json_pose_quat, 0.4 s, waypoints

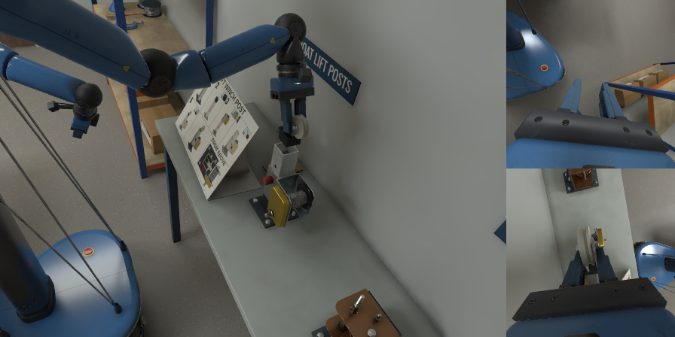R 673 -304 353, -1 -43 -90, -100 1 0, 25. L 180 222 74, -24 48 -85, 40 84 36, 36. Base. Camera 222 -890 883, 37 62 -69, 90 -43 10
{"right": {"position": [0.673, -0.304, 0.353], "rotation": [0.158, 0.685, -0.695, 0.153], "gripper": 0.025}, "left": {"position": [0.180, 0.222, 0.074], "rotation": [0.170, -0.175, -0.945, -0.221], "gripper": 0.036}, "base": [0.000, 0.000, 0.000]}

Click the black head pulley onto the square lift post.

{"right": {"position": [0.685, -0.284, 0.329], "rotation": [0.153, 0.689, -0.692, 0.153], "gripper": 0.000}, "left": {"position": [0.179, 0.222, 0.074]}}
